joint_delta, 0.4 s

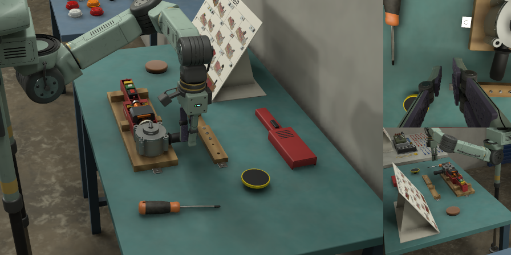R joints -13 113 79 102 65 96 85, 569 -318 128, -1 1 -100, -4 100 1, 16. Torso joints 618. Base. Camera 178 -1494 974, 26 79 -55, 95 -30 3

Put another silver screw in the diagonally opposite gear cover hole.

R436487535491524471165500 T501 B500500500
